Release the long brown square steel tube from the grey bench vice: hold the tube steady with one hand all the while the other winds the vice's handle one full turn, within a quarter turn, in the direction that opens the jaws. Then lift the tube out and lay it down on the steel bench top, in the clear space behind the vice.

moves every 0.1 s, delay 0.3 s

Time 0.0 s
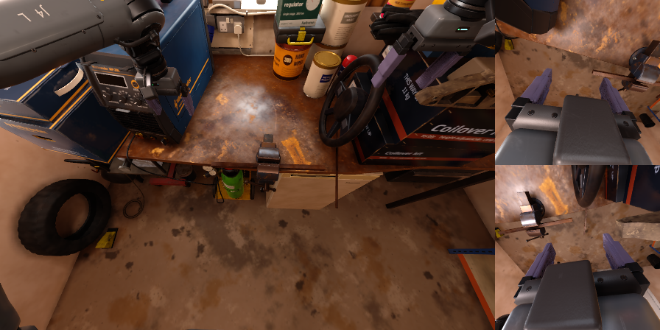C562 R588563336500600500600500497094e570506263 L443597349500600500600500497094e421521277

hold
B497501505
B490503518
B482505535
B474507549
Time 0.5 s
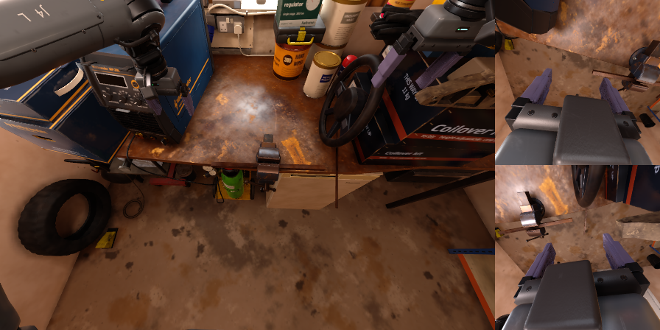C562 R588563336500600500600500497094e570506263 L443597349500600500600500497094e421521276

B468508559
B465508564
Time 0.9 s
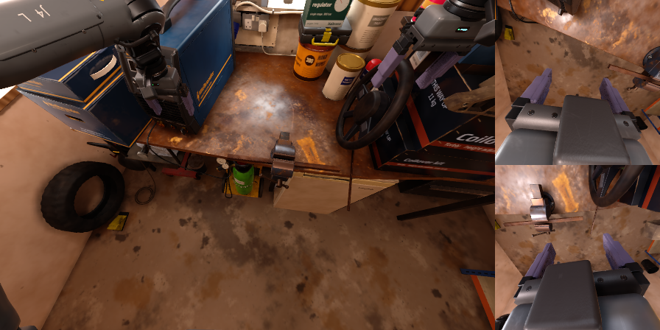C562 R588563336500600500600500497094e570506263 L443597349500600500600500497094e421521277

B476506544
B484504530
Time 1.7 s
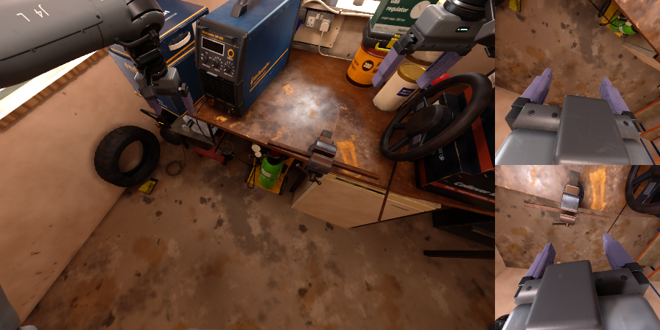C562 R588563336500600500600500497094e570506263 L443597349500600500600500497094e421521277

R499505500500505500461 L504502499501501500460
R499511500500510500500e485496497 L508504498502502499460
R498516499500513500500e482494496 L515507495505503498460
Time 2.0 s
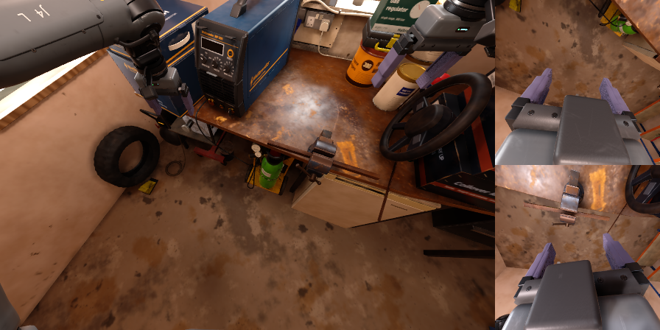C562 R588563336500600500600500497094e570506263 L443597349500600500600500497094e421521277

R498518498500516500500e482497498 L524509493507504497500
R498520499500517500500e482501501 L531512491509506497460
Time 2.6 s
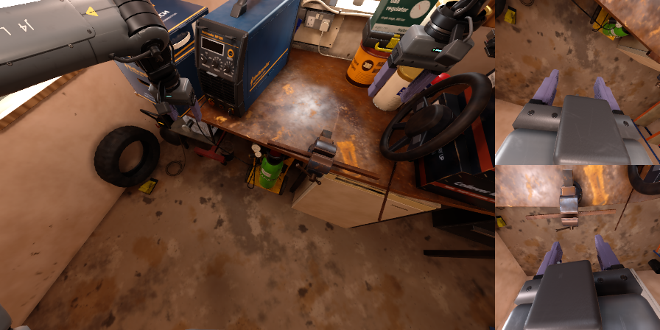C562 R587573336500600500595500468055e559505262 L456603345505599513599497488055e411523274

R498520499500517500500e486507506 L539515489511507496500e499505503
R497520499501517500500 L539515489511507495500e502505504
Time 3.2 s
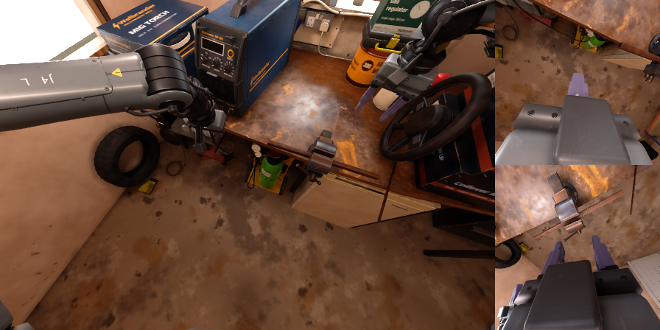C562 R585586335500600500575500433055e552508265 L482613338519592535595492470000e409527276

R498520499500517500500 L538515489511507495500e515510510
R498519500500517500500 L538514488511507496500e518511511
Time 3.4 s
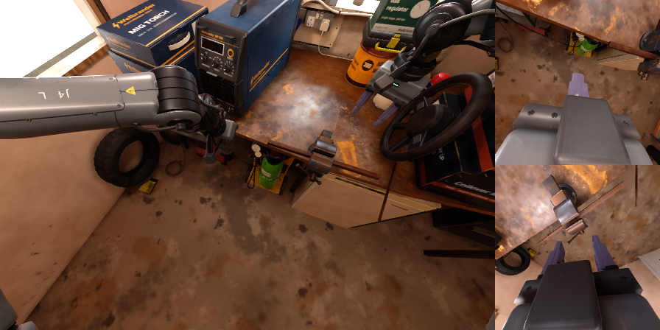C562 R585590335500600500565500424055e550510266 L491616335523588542593493463000e412529278

R497520499500517500500 L539514487511508496500e521513511
R497519499500517500500 L539514488511508496500e522514511
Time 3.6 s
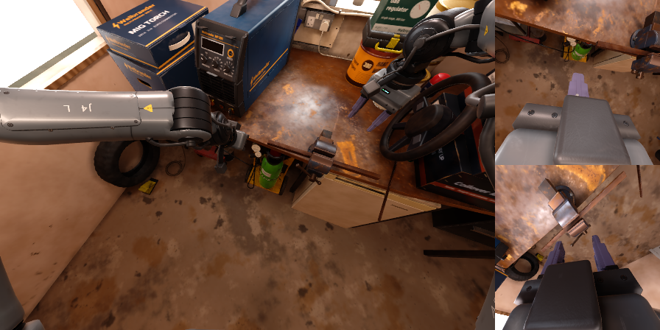C562 R585595335500600500554500416055e549511267 L499619333529583548590493457000e415531280

R498519499500517500500e494507505 L538515488511507496500e524516511
R498519499501517500500e491510507 L538514488511507496500e525516510
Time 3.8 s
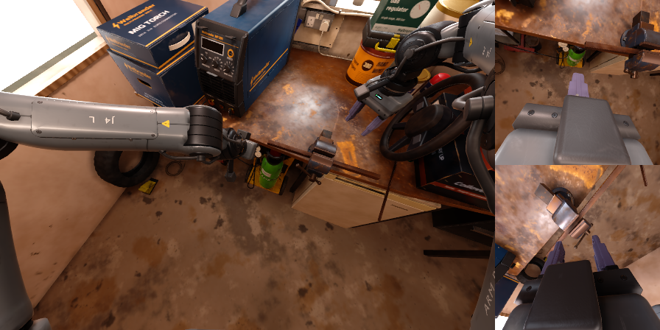C562 R584600334500600500542500409055e548512267 L508622330534578553587494452000e420534283

R498520499500517500500 L539514487511508496500e526518509
R498520499500517500500 L539513487511508495500e526517507
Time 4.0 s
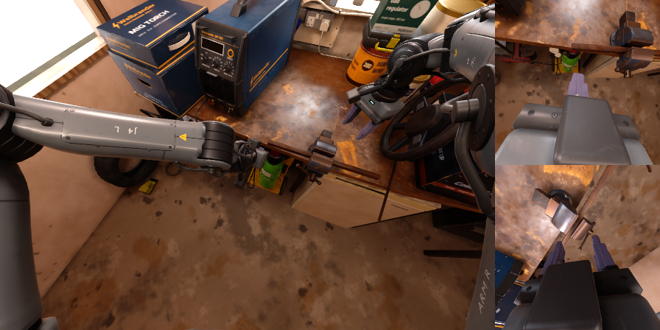C562 R583604334500600499530499405055e547513269 L517626327540572557584496446000e426537286

R498520499500517500500 L539513488511508495500e528518506
R498520499500517500500 L538514487511508496500e530517504
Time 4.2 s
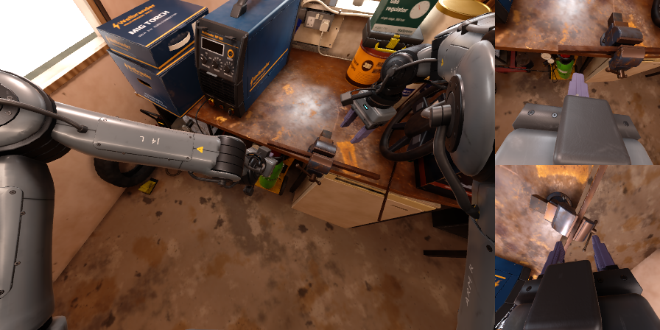C562 R583609334500600500517500401055e546516270 L525629324545566560581498441000e432541288

R498519499500517500500 L537513487511507496500e532516502
R498519499500517500500 L533511488509506496500e531513500
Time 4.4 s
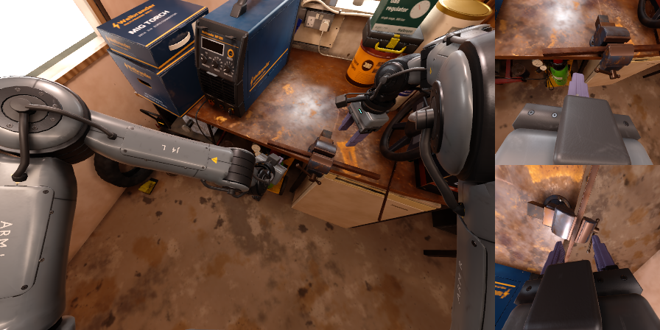C562 R582613334500600500503500400055e546517271 L534632322551559562577500436000e438545289

R497519499500517500500e496508505 L527509491508505497500e527509498
R498517499500515499500e493511506 L518506494506504498500e520505498
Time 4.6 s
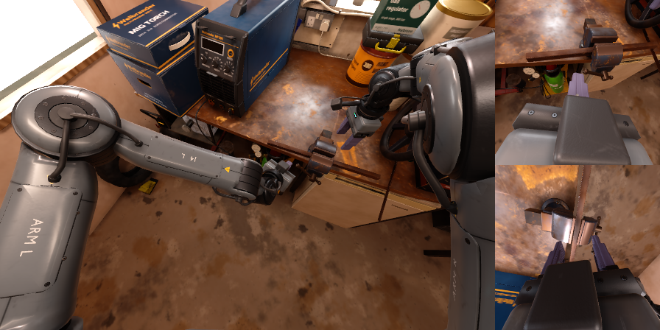C562 R582617334500600500490500400055e546518272 L543635319557552564573503432000e446549289

R498513499500511499500e495508504 L510504496503503499500
R499507500501506500500e498503502 L504502498
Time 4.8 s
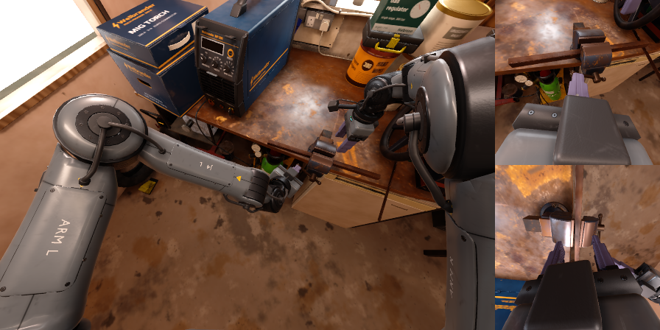C562 R582622333500600499477499403055e546520273 L550637316561546565571506430000e452551289

L502500499
hold
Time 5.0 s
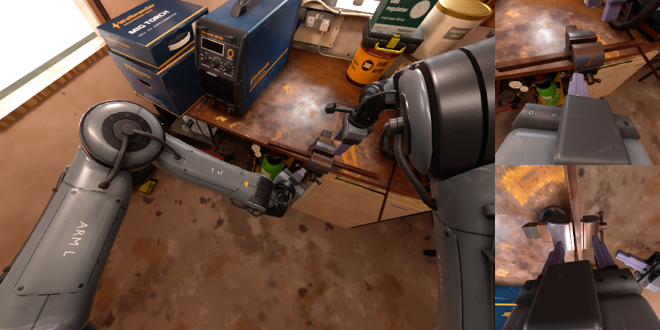C562 R581625333500600499466499406055e545522274 L553638315563543565569508428000e455552289

hold
R504502498 L501501501e498504501
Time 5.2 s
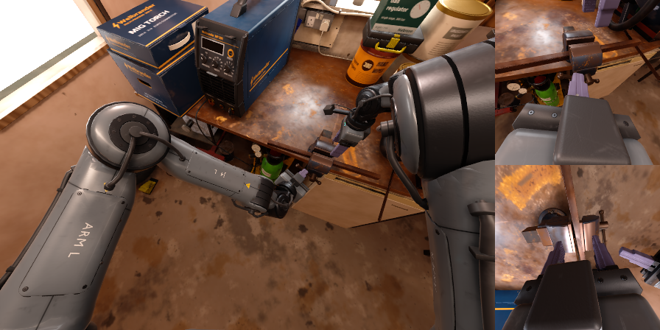C562 R581627333500600500463500407055e544522274 L554639314563542565568508428000e455552289

R510505496 L502502502e496508502
R517510493 L504502503e496509502
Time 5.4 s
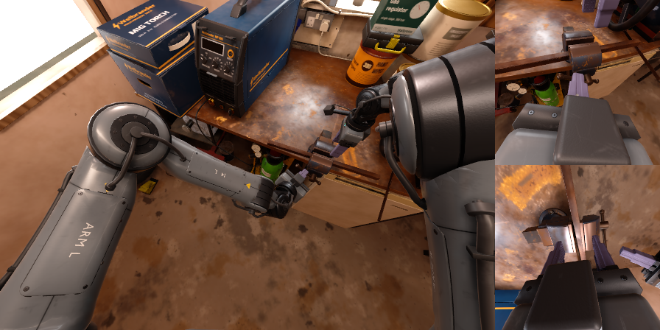C562 R581627333500600500463500407055e544522274 L554639315563543565568508427000e455552289

R522515492 L505502505e498511502
R520521492 L505503505
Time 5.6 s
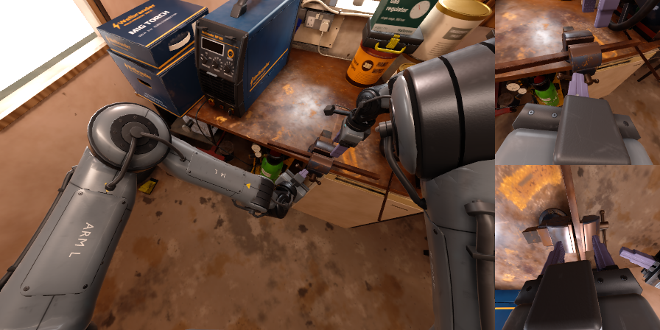C562 R582627333500600500463500407055e545523274 L554639315563543565568508427000e454554289

R514526494 L506503504
R508528497 L506503505
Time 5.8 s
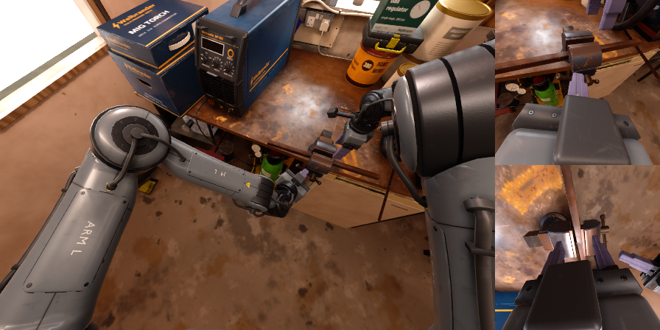C562 R586630331500600500463500407055e547524276 L555639316563543565568508427000e454556290

R503528500500500500500e499523511 L506504505
R500525500e497523510 L505504505
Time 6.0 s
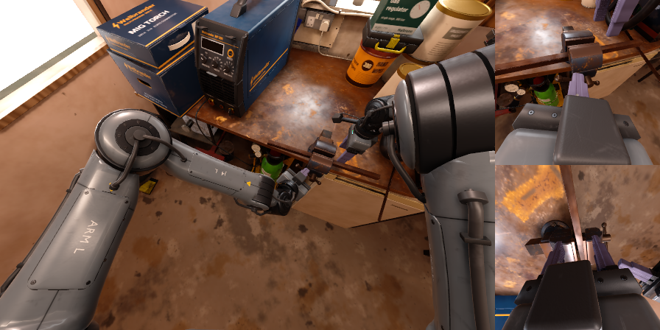C562 R590635329500600500463500407055e549528278 L556640317563543565568508428000e454557290

R499521500e500516506 L505503505500500499500e500509502
R500516500 L506503505e497511501
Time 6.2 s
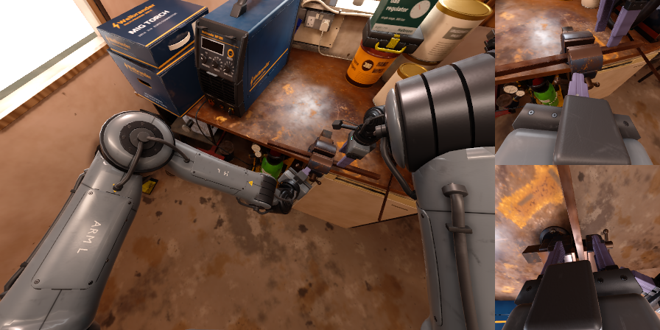C562 R592641329500600500463500407055e549532280 L558641318563543565568508427000e455558289

R500512500500500500460 L506503505e499511501
R500505500500500500460 L505503505e500507500
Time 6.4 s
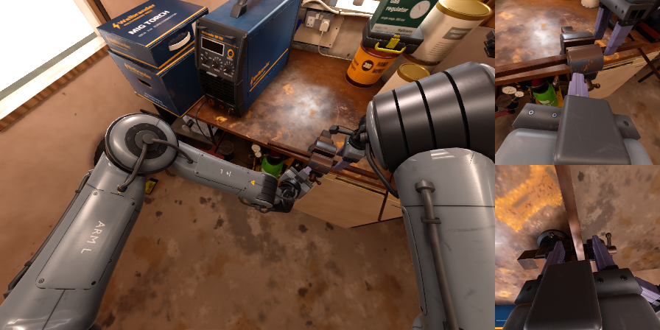C562 R592647329500600500464500407055e549536282 L559642319564542565568508427000e456560290

R500501500500500500460 L505503505
R500500500500500500460 L504503504
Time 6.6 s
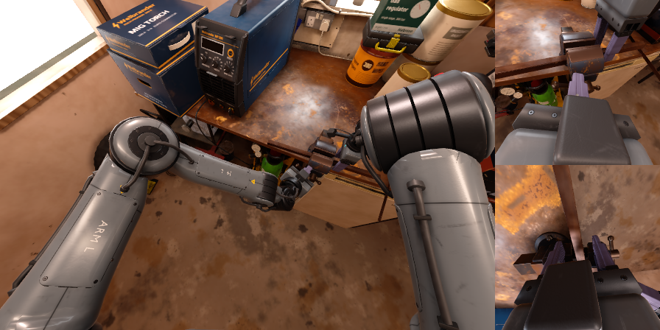C562 R592650329500600500463500407055e550538282 L561642320564542564568507427000e456562290

R500500500500500500465 L503502502
R500500500 L501501501
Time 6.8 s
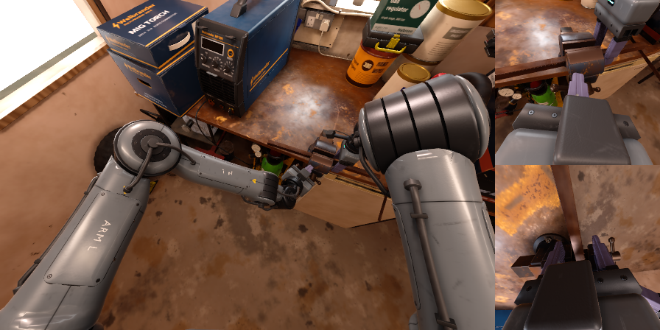C562 R592651329500600500463500407042e550538282 L562643321564542564568507427000e456563290

hold
hold
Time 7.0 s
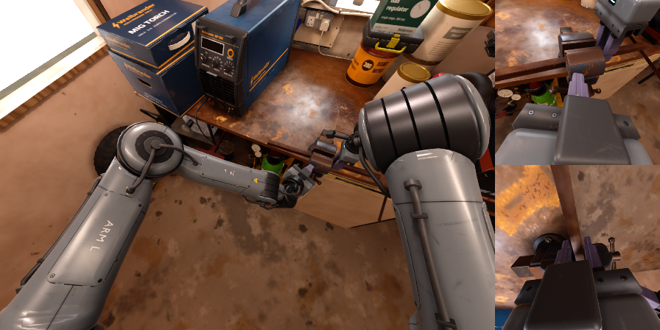C562 R592651329500600500463500407018e550538283 L562643322564542565568507428000e457564290

hold
hold
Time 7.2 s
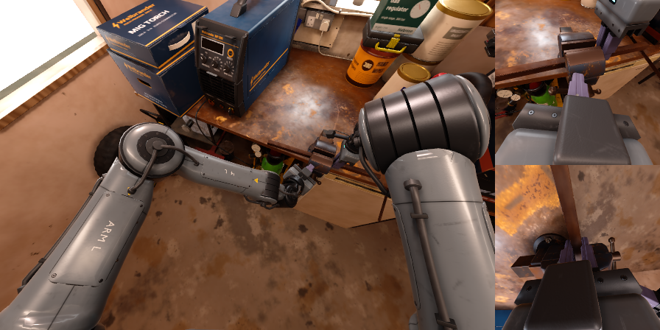C562 R592651329500600500463500407018e550538283 L563644322564542565568507427000e457564289

L497502502
L493504503e492505502
L491508504500500501500e487511503
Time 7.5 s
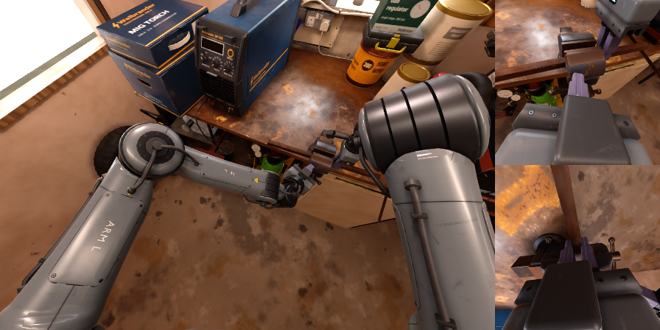C562 R592651329500600500463500407018e550538283 L563644322564542565568507427000e457564290

L490512505e489511502
L489517505e491513501
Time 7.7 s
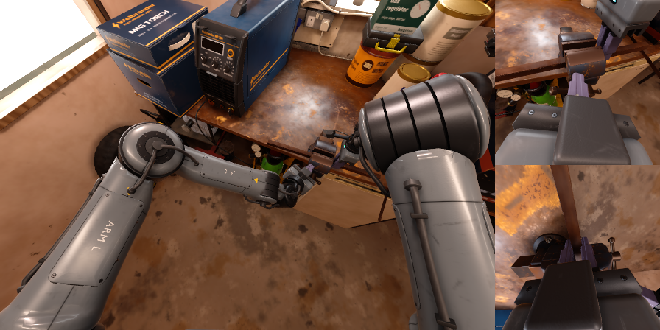C562 R592651329500600500463500407018e550538283 L562644323564542565568508427000e455565290

L488522505e490522501
L491528503e490532499
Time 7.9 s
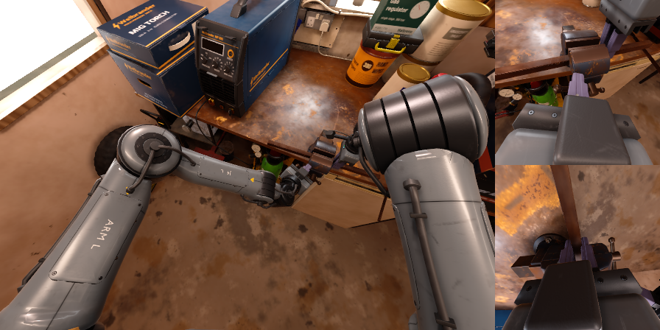C562 R592651329500600500463500407018e550538283 L560646324564543564568508427000e453568290

L495533500e492538496
L500534498e496540493
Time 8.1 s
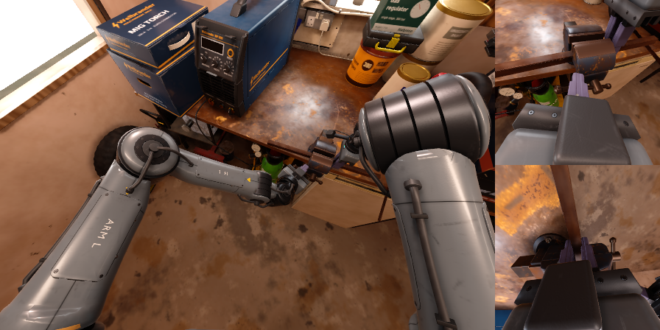C562 R592651329500600500464500407018e550538282 L558650325564542564568508427000e451572290

L506535495e502541490
L514531491e513533489
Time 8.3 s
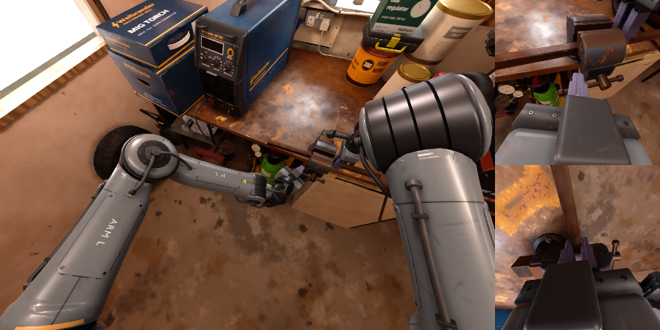C562 R592651329500600500464500407017e549538283 L556656326564542565568508427000e449580290

L520526487500501500500e517530487
L525520485e517529485
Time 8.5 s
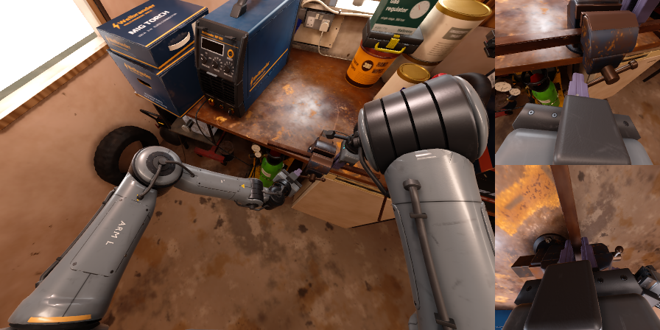C562 R592651329500600500464500407017e550538283 L557664325564542565569508428000e449590288

L527515484e518527484
L531506483e518522485
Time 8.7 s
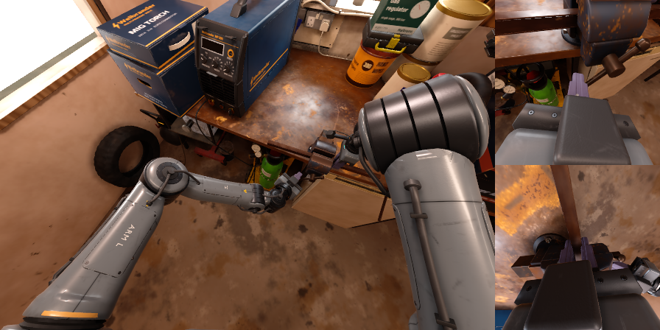C562 R592651329500600500464500407017e550538283 L561670324564542565569508428000e453596285

L532499482e521513487
L531491483
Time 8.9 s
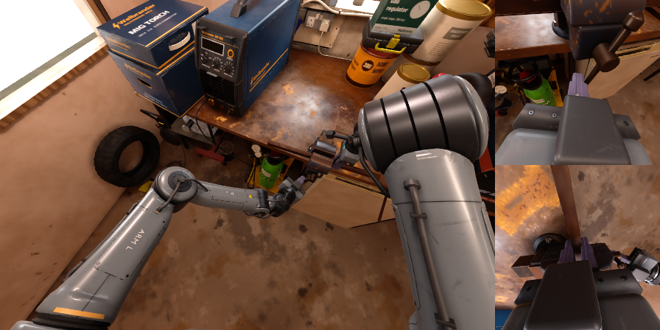C562 R592651329500600500464500407017e550538283 L566674321564541565568508427000e457602281

L529483484
L526476487
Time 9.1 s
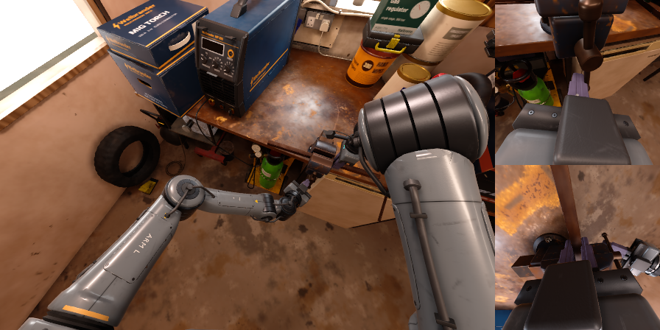C562 R592651329500600500464500407017e550538283 L572674318564542565569508428000e461605278

L521471489
L514467494e503487506
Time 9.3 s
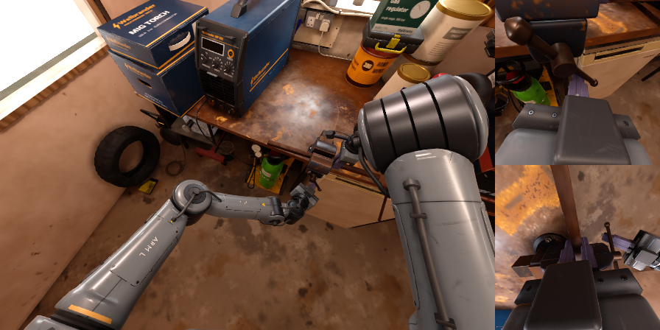C562 R592651329500600500464500407017e550538283 L578672315564542565568508428000e465605277

L508464498500500500500e498486508
L502463501e492487509
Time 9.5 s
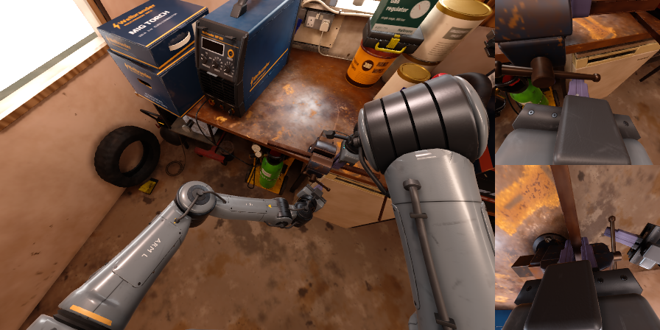C562 R592651329500600500464500407017e550538283 L583667312564542565568508427000e467604277

L495465505e486487511
L487468509e480488512
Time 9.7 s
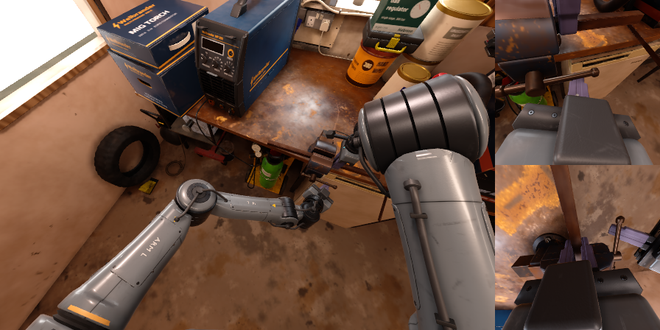C562 R592651329500600500464500407017e550538283 L585660311564542564568508427000e466601279

L482472512e476489511
L477478514e473490510
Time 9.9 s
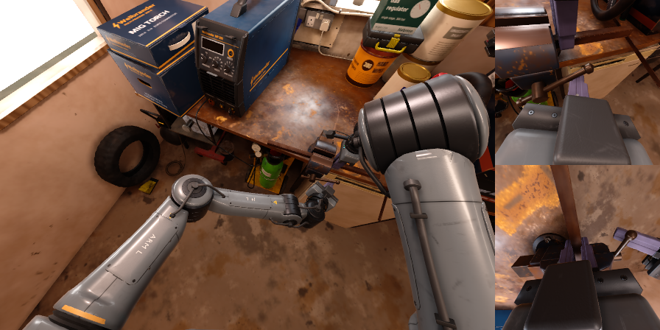C563 R592651329500600500464500407017e550538283 L584653311564543564568508427000e463598281

L472485515e471491509
L470492516e470491508
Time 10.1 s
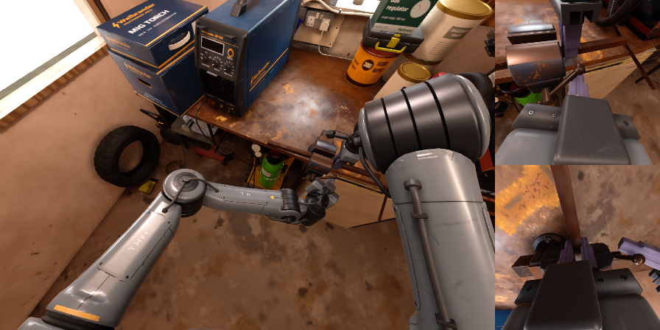C563 R592651329500600500464500407017e550538283 L581646312564543564568508427000e458596284

L470499517
L472505516
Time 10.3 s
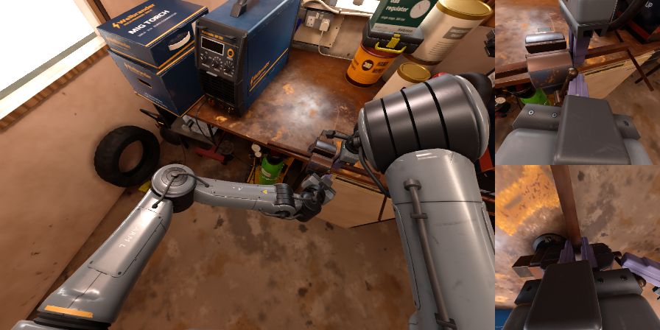C562 R592651329500600500464500407017e550538283 L575643315564543564568508427000e451594286

L477509513
L483510509
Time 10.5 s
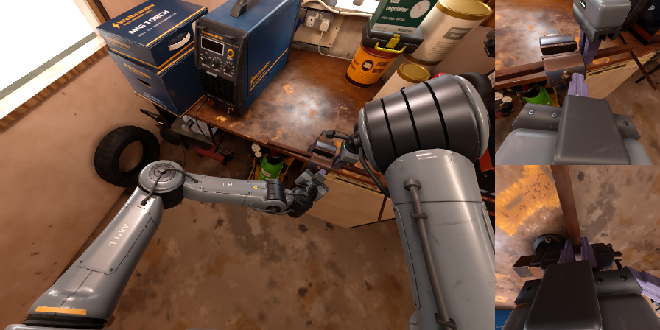C563 R592651329500600500464500407017e550538283 L569642318564543564568508427000e445593287

L488508506
L493505504
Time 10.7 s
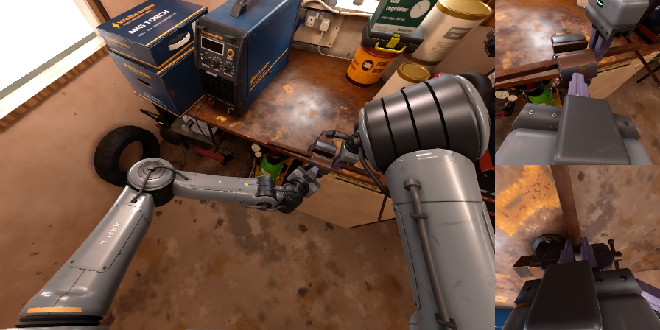C562 R592651329500600500464500407017e550538283 L563643321564542564568508427000e441593287

hold
hold
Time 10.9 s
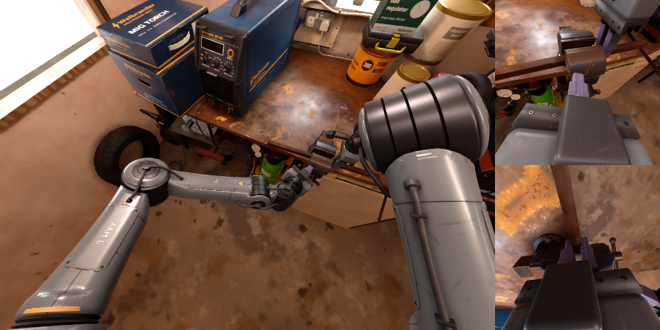C562 R592651329500600500464500407017e550538283 L560645322564542564568508427000e439593287

hold
R499498500500503500500 L496498498
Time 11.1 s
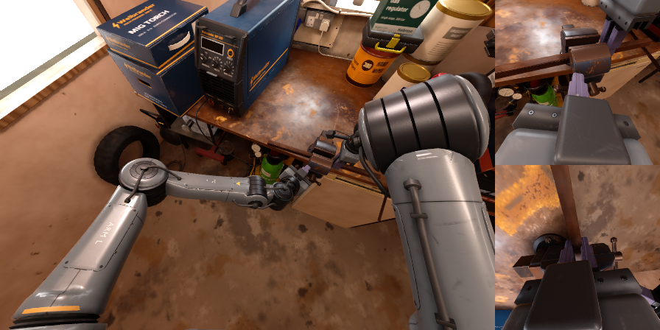C562 R592651329500600500464500407017e550538283 L560646322564542564568508427000e439593287

R499496499500505500500 L494495495
R499492499501504500500 L492491490e492493502
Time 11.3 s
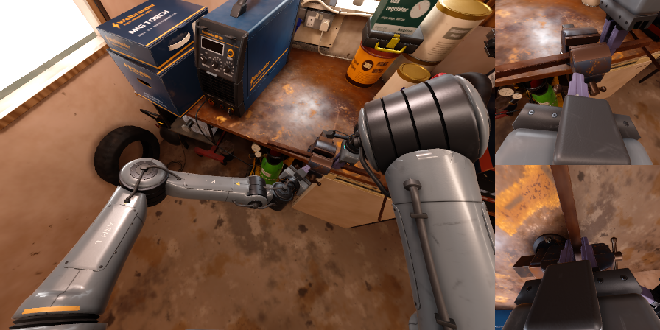C562 R592651329500600500464500407017e550538283 L560646322564542564568508427000e439593287

R500488500 L490487487
R500485501 L485485489
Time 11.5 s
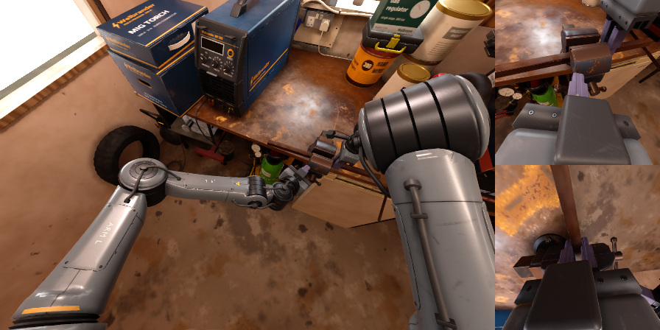C562 R592650329500600499461500408017e549537282 L559645322564542564568508427000e437593287

R500482500 L480485493
R500479500 L475484501e474489500
